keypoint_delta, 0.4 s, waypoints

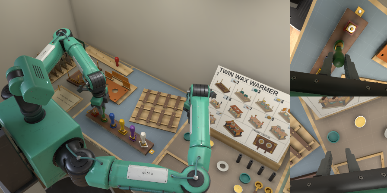R 216 1021 780, 0 100 0, 71 0 -71, 32. L -232 1063 903, 0 100 0, 27 0 96, 25. Base. Camera 1166, -1 73 68, 100 1 0

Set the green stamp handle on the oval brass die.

R500500500500500500500500500 L500504501498500488500500509 B500500500
